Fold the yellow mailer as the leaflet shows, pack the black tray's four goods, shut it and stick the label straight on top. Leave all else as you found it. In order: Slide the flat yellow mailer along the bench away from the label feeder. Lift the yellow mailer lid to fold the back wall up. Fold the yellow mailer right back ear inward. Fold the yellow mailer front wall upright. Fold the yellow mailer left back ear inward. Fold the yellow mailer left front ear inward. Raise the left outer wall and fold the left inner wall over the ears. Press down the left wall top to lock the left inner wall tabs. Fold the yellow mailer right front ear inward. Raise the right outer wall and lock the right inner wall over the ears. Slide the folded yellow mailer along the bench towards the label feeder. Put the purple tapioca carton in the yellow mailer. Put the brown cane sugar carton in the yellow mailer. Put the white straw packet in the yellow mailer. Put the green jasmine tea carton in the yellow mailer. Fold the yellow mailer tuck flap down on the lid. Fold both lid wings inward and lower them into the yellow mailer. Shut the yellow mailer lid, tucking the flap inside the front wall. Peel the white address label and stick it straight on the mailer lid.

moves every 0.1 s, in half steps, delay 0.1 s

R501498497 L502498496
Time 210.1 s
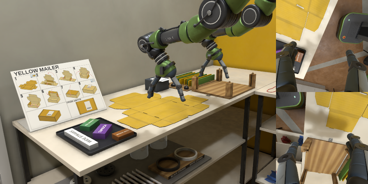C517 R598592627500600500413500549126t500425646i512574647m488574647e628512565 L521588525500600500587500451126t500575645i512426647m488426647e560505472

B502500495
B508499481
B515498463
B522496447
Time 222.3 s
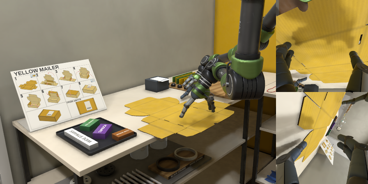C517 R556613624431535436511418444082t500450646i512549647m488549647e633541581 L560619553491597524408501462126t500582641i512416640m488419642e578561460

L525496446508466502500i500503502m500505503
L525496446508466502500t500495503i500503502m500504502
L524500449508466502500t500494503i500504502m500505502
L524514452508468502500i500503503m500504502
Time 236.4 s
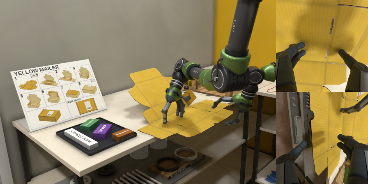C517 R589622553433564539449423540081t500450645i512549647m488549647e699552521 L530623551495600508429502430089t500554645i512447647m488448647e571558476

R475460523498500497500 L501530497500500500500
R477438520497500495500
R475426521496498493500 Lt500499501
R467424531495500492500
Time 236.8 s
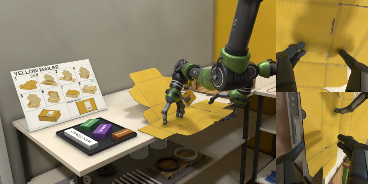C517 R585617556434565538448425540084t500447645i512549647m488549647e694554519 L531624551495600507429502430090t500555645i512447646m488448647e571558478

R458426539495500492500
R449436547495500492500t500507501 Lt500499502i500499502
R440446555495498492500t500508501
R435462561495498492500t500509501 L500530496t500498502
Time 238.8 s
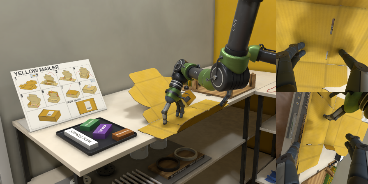C517 R579598562433570525431429515126t500427645i512570647m488570647e683558520 L530624551495600507429502429090t500554645i512447647m488448647e571558479

R497508499533420481500t500503500
R496508500535420480500 Li500497501
R494506502535420480500
R492506503536420482500
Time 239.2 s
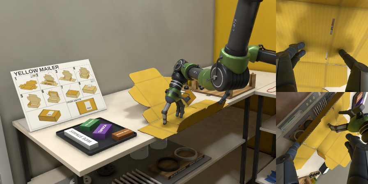C517 R579599561433573509428437472124t500429645i512570647m488570647e682558520 L530624551495600507429502429090t500554645i512447647m488448647e571558479

R492506503536418482500
R492504505536418482500
R492504505537418481500
R492504505537420481500
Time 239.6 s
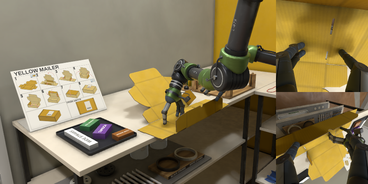C517 R578600561439579495443452433123t500429645i512570647m488570647e681558521 L530624551495600507429502429090t500554645i512447647m488448647e571558479

R491504504537420481500 Lt500497502
R489504502537420481500t500500501
R489506502536420479500
R490506499535420480500
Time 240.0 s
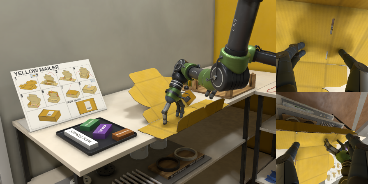C517 R577601561451587488474473407124t500429646i512570647m488570647e679559522 L530624551495600507429501429090t500554646i512447647m488448647e571558479

R492506498534420478500
R493506497534420478500t500500499 Lt500498501
R493506497535420477500
R493506497536420479500
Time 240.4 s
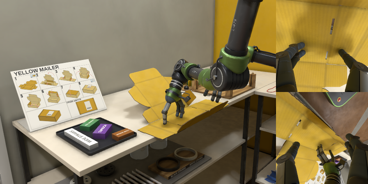C517 R577602560467594487513491401123t500429646i512570647m488570647e678559523 L530624551495600507429501429090t500554646i512447647m488448647e571558479

R491510497537422481500 Lt500498500
R490520499536426482500
R490562499527444487500
R491598504
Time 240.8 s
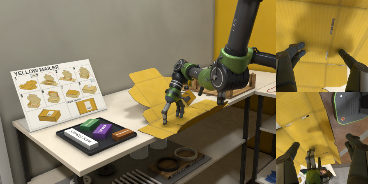C517 R576603560481598495552506415124t500429645i512570647m488570647e677559524 L530624551495600507429502429090t500554645i512447647m488448647e571558479

R480582517
R465534534
R450488549 Li500497500
R446476553496500498500
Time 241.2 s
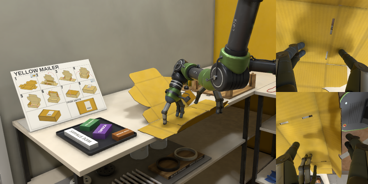C517 R573614563483599498560509420124t500429645i512570647m488570647e676560524 L530624551495600507429502429090t500554645i512447647m488448647e571558479

R461504539488498489500
R478538521479496482500
R489568509480496484500
R495582503m500497501 Li500498501
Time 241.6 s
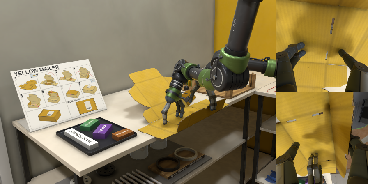C517 R568615568489599492561500421125t500429645i512570647m488572646e665561527 L530624551495600507429501429090t500554645i512447646m488448647e571558479

R500576500 Li500498502
R502562496m500496501
R504540495499500498500
hold
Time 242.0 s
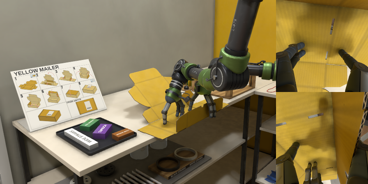C517 R568624568491599488562496421124t500429645i512571646m488570646e662561528 L530624551495600507429502429090t500554645i512447646m488448647e571558479

R503526498 Lt500498502
Rt500502502
Rt500503502i500498500
hold
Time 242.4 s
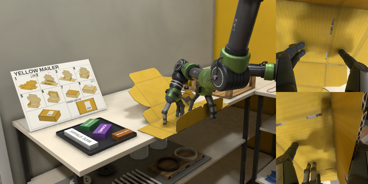C517 R568624567489599490562499421126t500427644i512571646m488569647e663561527 L530624551494600507429501429090t500554646i512447647m488448647e571558479

Rt500504502m500498501 L501528497t500501501i500495501m500497500
Rm500499500 L501510497i500494501
Rt500504501i500499500 L496488498502504496500t500502500
Rt500506502i500496501m500497501 L481460500508512490500i500493500
R503522498t500507502i500495501m500495501 L459434503518522484500t500500499i500500499m500504500
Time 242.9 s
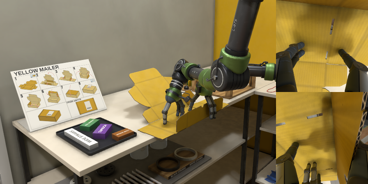C517 R568624568489599491562500421124t500428645i512569646m488569647e664561527 L531623551495600507429501430093t500554647i512444648m488445647e571558478

L437428502528538477500t500491499i500508499m500512500
Rt500506502i500497501m500497501 L424440497536550475500i500509499
Rt500505502i500499501m500499501 L418452491543556475500t500491500i500511500m500505500
Rt500504501i500501500m500501500 L416460488550560478500i500505500m500503500
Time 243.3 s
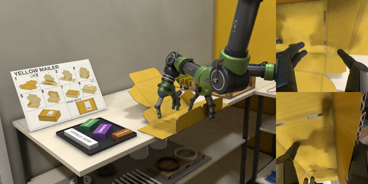C517 R568624568489599491562500421119t500429645i512565647m488565647e664561527 L524614552508598518420517443081t500549646i512448647m488454647e569559474

Rt500503502m500501500 L407464493555558481500i500505500
Ri500502500m500501500 L397472499559556488500t500500499i500500499m500501500
Rt500502502m500501500 L398492508561554492500t500490499i500507500m500507500
Rt500504501i500500501 L416518514563550495500t500499500i500503500m500501500
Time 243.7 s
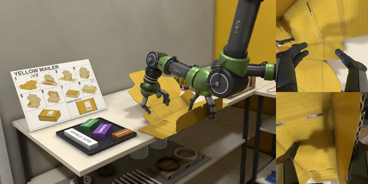C517 R568624568489599491562500421121t500428645i512566647m488567647e664561527 L511608551528588538410539478072t500544646i512454647m488456647e566559469

Rt500508502i500496501m500497501 L464556511564544492500t500501500
L515580505558536491500
L551558484542522492500
R505522497 L568516466522508493500
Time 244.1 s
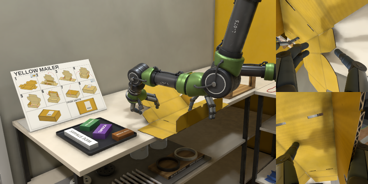C517 R568624568489599491562500421120t500429645i512566648m488567647e664561527 L502611553542573554411544511068t500542645i512457647m488458647e561559467

L575476457501492490500
L582456461486484485500
Rt500505502i500501500 L584454482478476481500
Rt500504502m500501500 L582460502476472477500
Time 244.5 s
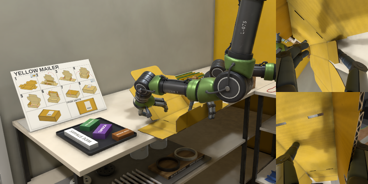C517 R568624568489599491562500421118t500429645i512564648m488565648e664561527 L513613548548564560414547518070t500545645i512457647m488457647e570561460

Rt500503502i500502500 L578468526475470476500
Ri500501499 L574478545475470476500
Rt500506502i500499500m500499500 L567492564480474480500
Rt500507502i500498500m500498500 L558506579485478484500t500498501
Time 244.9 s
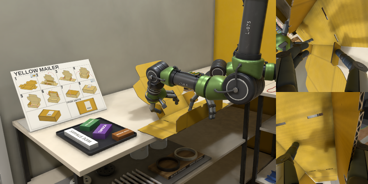C517 R568624568489599491562500421121t500428645i512566648m488566648e664561527 L526607549546566559419558499071t500545645i512457647m488457647e575561457

Rm500497500 L546522590494476490500
Rt500507502i500498500 L532534591497472495500
Rt500508502i500498500m500498500 L518540579500470500500
Rt500507502 L505536563501474502500t500499500
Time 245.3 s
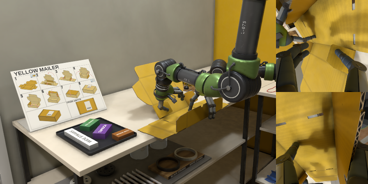C517 R568624568489599491562500421118t500429645i512564648m488564648e664561527 L534609562543567560424563484069t500544646i512457647m488457647e573561461

Rt500506502i500501500m500501500 L500526540
Rt500504502 L497512514503494501500t500497499i500503500m500503500
Ri500502500m500502500 L492480472502512499500t500495499i500505500m500505500
Rt500503502 L481454429499530498500t500486498i500511499m500511499
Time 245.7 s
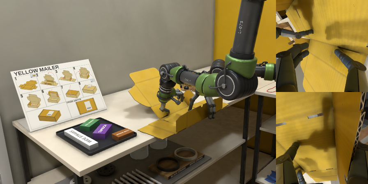C517 R568624568489599491562500421118t500429645i512564648m488565647e664561527 L534614570536567565426562476068t500542646i512457647m488458647e572561464

Rt500503501 L454448399502538503500t500480496i500516498m500516498
Ri500501499 L431464385508540509500t500504500i500499500m500498500
L424494378513530506500
L433518374514518496500t500513502i500491501
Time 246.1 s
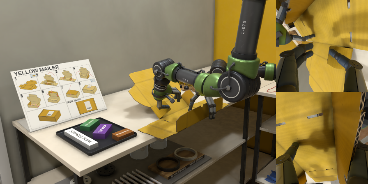C517 R568625568489599491562500421121t500428644i512565647m488566647e664561527 L529607557545567559422562489041t500528643i512469645m488470646e573561460

Rm500501500 L463528365508500476500
L494528357502486456500
L524518352500476441500
L544506350501472431500
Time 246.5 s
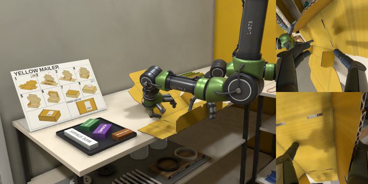C517 R568625568489599491562500421121t500428644i512566646m488567647e664561527 L522610537553559561427568497062t500540645i512461646m488461647e576561456

L560490357507472426500
L565478372510472427500
Rt500503501 L551478410510480446500
L532484451
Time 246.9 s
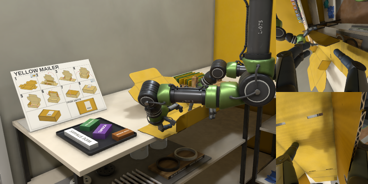C517 R568625568489599491562500421122t500428644i512566646m488568647e664561527 L529609514561536571458590490063t500540645i512461646m488461647e585561453

hold
hold
hold
hold
